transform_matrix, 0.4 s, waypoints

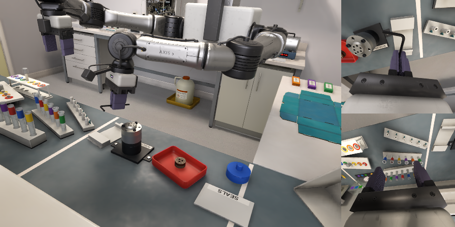R 604 -325 238, 0 0 -100, -4 100 0, 70. L 611 -75 116, 14 -6 -99, -41 -91 0, 3. Base. Camera 1070 363 414, -78 -43 -46, -51 86 6
right matrix: -0.999 -0.039 -0.003 0.604 -0.039 0.999 0.000 -0.325 0.003 0.000 -1.000 0.238; gripper: 0.070
left matrix: 0.903 -0.405 0.143 0.611 -0.401 -0.914 -0.060 -0.075 0.155 -0.003 -0.988 0.116; gripper: 0.003
base: 0.000 0.000 0.000

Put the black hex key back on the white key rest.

right matrix: -0.999 -0.038 -0.003 0.604 -0.038 0.999 0.001 -0.325 0.003 0.001 -1.000 0.238
left matrix: 0.984 -0.177 0.029 0.607 -0.178 -0.984 0.002 -0.108 0.028 -0.007 -1.000 0.058; gripper: 0.000
